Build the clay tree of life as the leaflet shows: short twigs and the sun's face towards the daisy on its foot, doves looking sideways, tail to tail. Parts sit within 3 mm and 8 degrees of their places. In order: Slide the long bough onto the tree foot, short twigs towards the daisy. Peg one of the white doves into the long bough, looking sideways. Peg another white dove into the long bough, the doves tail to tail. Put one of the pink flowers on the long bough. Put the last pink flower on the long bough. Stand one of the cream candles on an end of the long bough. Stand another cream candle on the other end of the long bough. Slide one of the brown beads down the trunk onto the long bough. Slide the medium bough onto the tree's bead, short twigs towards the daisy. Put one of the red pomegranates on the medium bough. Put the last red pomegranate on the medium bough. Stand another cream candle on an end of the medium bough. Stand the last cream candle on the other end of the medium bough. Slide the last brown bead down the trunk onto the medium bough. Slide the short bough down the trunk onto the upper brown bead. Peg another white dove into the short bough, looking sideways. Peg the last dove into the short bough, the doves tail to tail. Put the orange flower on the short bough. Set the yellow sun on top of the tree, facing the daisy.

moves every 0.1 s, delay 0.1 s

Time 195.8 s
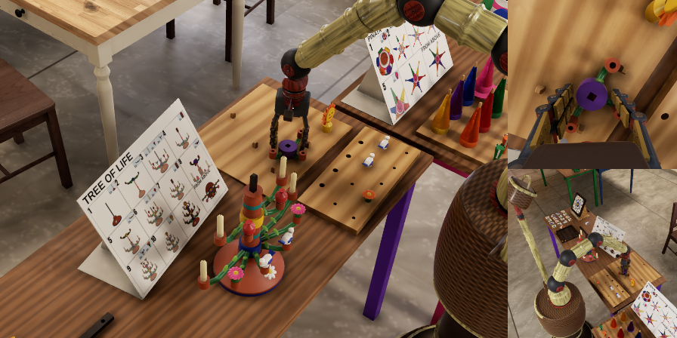C543 R539831634500600500599500484066e601689590

hold
hold
hold
hold
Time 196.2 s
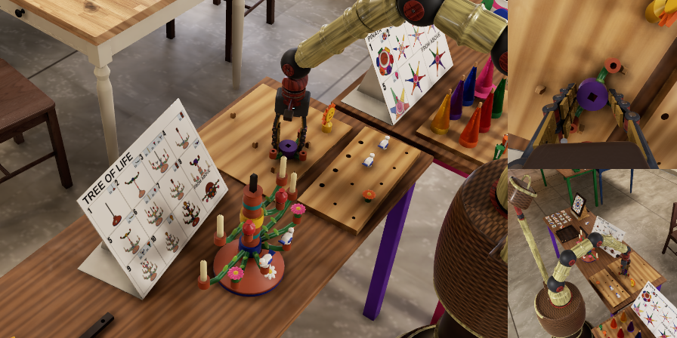C543 R539831634500600500599500484054e601689590

hold
hold
hold
hold
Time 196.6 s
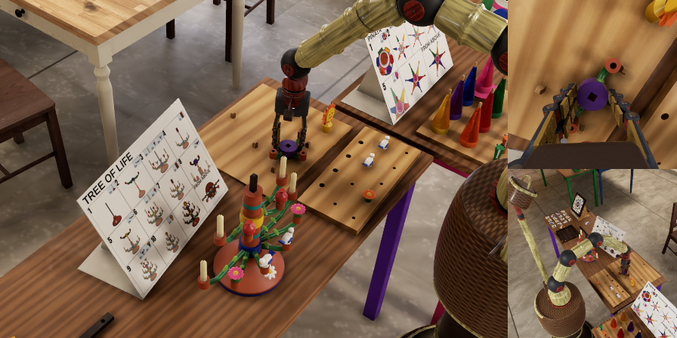C543 R539831634500600500599500484053e601689590

hold
R501492500
R501484500
R501474500
R502466499
